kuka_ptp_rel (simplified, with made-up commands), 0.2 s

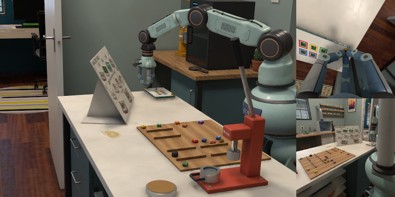R joints 57 65 49 7 63 37, 351 -575 50, 0 0 -100, -12 -99 0, 4, tips 0 -10 147, 9 5 146, -9 5 147. Torso joints 285. Base. Camera 1094 1587 590, -32 -91 -26, -95 32 2

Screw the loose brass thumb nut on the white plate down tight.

PTP_REL {A1 -0.05, A2 0.20, A3 0.07, A4 -0.04, A5 -0.30, A6 -18.34}
GRIP(3.9)
